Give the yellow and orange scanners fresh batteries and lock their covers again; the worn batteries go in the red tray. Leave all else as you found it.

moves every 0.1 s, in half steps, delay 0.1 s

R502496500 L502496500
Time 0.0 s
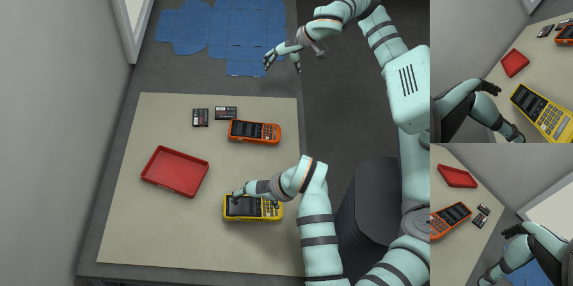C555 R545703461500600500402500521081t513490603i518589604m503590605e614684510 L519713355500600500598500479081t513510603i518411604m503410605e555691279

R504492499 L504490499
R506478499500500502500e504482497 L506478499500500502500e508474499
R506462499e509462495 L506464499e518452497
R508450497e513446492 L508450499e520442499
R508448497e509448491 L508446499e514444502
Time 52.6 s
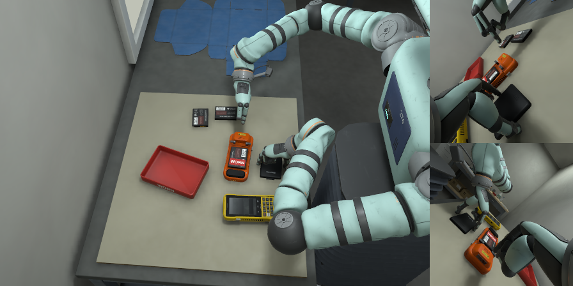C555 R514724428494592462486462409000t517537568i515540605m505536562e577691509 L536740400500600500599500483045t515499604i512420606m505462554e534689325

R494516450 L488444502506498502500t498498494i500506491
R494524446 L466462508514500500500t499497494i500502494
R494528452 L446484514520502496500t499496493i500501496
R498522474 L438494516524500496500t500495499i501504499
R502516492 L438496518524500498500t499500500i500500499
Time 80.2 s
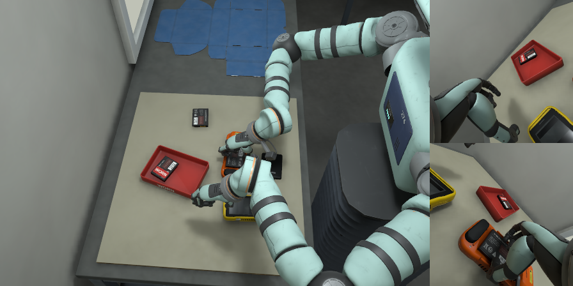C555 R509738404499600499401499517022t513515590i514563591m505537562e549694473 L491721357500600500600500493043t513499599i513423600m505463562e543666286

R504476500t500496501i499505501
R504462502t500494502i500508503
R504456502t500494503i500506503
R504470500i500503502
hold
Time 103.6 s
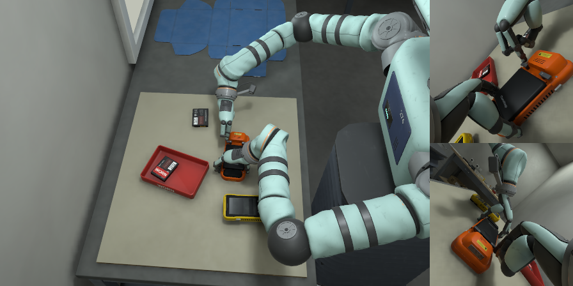C555 R502734420494592462486461409000t518537567i515539604m505537562e565694498 L506740395500600500599500485068t513501605i518421605m503420605e533682317

R500496484
R502496484i500501501
R504498486
R506498488i500502501
R510496490
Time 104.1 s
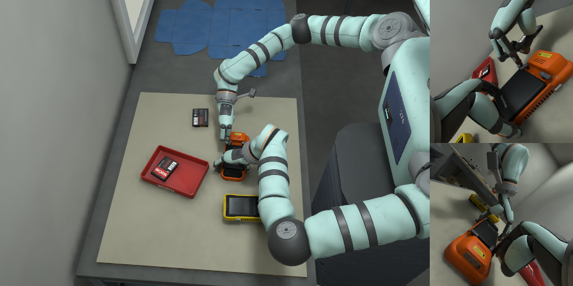C555 R502734416494592462486461409000t518537567i515539604m505537562e564694496 L506740395500600501599500485068t513501605i518421605m503420605e533682317

R512498490i499503501
R512498492
R510498496
R508498496 L500498500500500500500
hold
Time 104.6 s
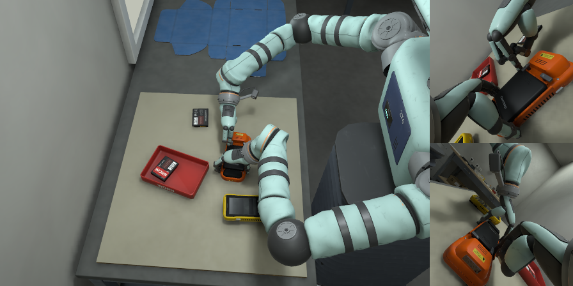C555 R503734415494592462486461409000t518537567i514540605m505537562e565694497 L506740395500600500599500484068t511501604i518421606m504420605e533682317

R502492498i499502501
R500486500
R502480504
R512478508i500501500
R538484512i500499500
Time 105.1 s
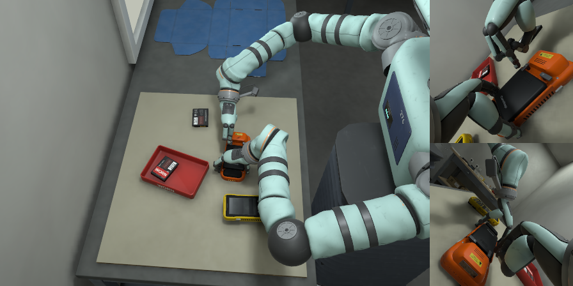C555 R504731416494592462486461409000t518537567i514541605m505537562e564693497 L506740395500600501599500484068t512501604i518421606m503420605e533682317

R564492516i500501500e536486540
R564502514i500501500
R552510508
R530516502 L502498498
R510518498
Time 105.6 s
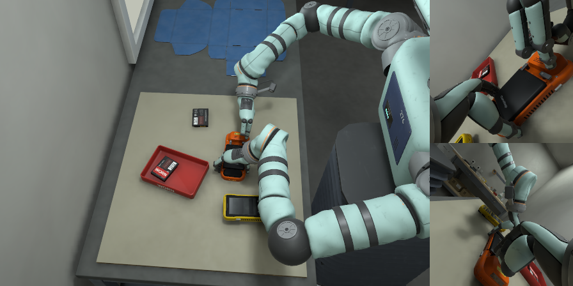C555 R517732419494592462486461409000t518537567i515540604m505537562e573691506 L506740395500600500599500485068t513501604i518421605m503421605e533682317

R498510492
R494502486
R496498486
R498496486i499503501
R500496486
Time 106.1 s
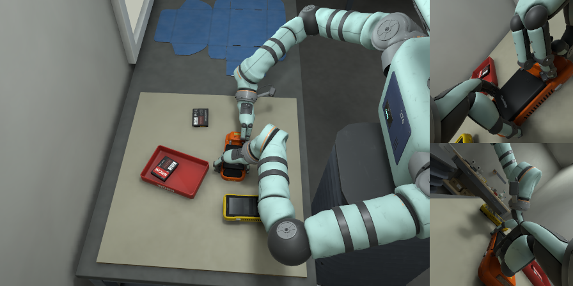C555 R517734417494592461486461409000t518537567i515539604m505537562e573693505 L506740395500600500599500485068t514501604i518421605m503421605e533682317

R498496486
R496498486i499503501
R494498488
R492496492i500502501
R492498494i500502501
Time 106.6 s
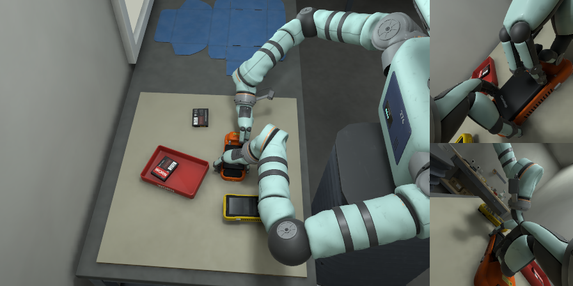C555 R515734414494592462486461409000t518537567i514541604m505537562e570693503 L506740395500600500599500485068t514501605i517421605m503421605e533682317

R492498496i500501500
R492498498i500497499
Ri500497499
R502496500i501495498 Lt500459494m500514499
R506490500i500497499
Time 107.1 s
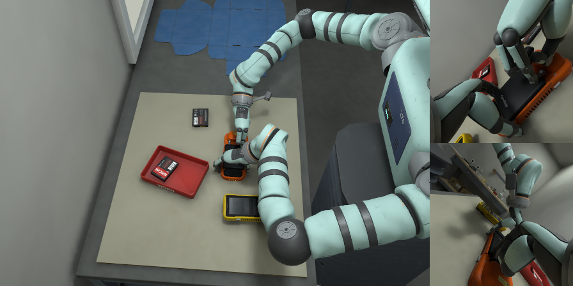C555 R513734413494592461486461409000t518537567i514541605m505537562e569694501 L506740395500600500599500485068t516501605i517421605m503421605e533682318

R508484500i500497499
R506480504i501496499
R498476514i500499500 Lt499459494
R486462542i500501500
R476452564
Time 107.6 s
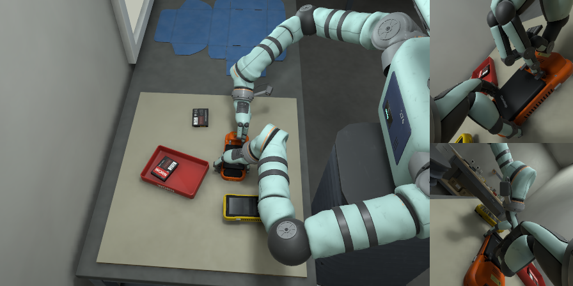C555 R513729416494592462486461409000t518537567i515538604m505537562e569691503 L506740395500600500599500485068t514501604i517421605m503421605e533682317

R484466546
hold
hold
hold
hold
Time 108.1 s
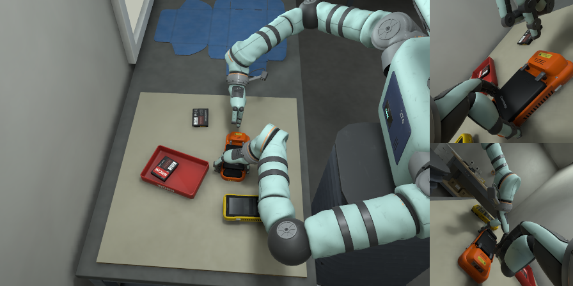C555 R510724424494592461486461409000t518537567i515538604m505537562e571688506 L506740395500600500599500485068t512501604i518421605m503421605e533682317

Ri499503501
Rt499500507i499510503m500500504
Rt498493525i499525505m499503519
Rt496473535i501539502m498522536
Rt496457528i501539498m499544537
Rt497461512i502527496m500547522
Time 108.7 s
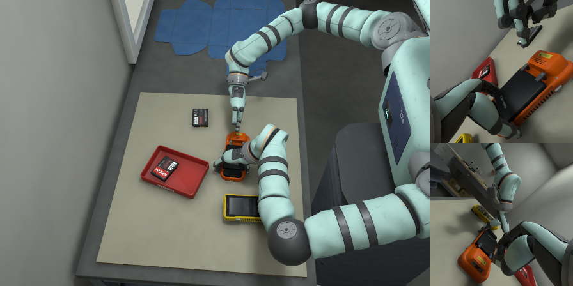C555 R510724424494592461486461409009t516530592i514562608m504541584e571688506 L506740395500600500599500485068t512501604i518421605m503421605e533682317

Rt499476500i503513496m500529505
Rt500490498m500515500
hold
Rm500504500
R502494500 L502496498
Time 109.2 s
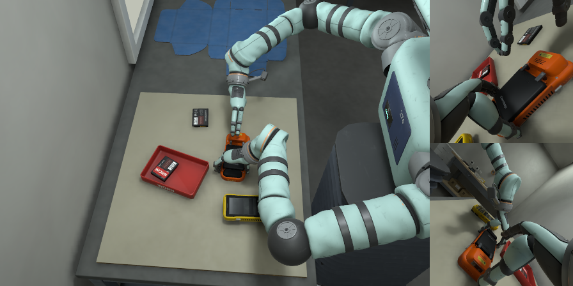C555 R510724424494592461486461409081t513490603i517586605m504589606e571688506 L506740395500600500599500485068t512501604i518421605m503421605e533682317

R504460500500498504500 L502480498
R506418498498498508500e498458514 L502460498
R516404496494496516500e508458518 L504438498508500494500
R526408496488494526500e522476520 L506420498518500486500
R530416498486492532500 L508422496524500482500
